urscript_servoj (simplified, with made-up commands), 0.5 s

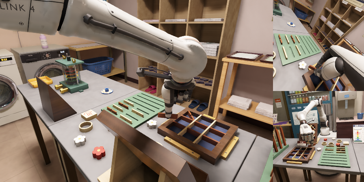R joints 14 19 93 28 55 -84, 703 -26 86, 3 7 -100, 85 53 6, 0, tips 21 56 176, 24 77 178, 9 64 89, -14 60 80, -31 60 73. Torso joints 303. Base. Camera 237 -324 416, 64 65 -40, 71 -71 -2
servoj([0.2444, 0.3363, 1.6192, 0.4861, 0.9578, -1.4633])
rq_move(255)
set_thumb([0.021, 0.056, 0.176])
set_index([0.024, 0.077, 0.178])
set_middle([0.009, 0.064, 0.089])
set_ring([-0.014, 0.060, 0.080])
set_little([-0.031, 0.060, 0.073])
set_torso([0.303])
set_base([0.000, 0.000, 0.0000])

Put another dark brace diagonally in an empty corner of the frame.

servoj([0.3177, 0.4581, 1.5022, 0.4838, 1.1230, -1.7007])
set_thumb([0.022, 0.064, 0.174])
set_index([0.024, 0.069, 0.175])
set_little([-0.030, 0.059, 0.073])
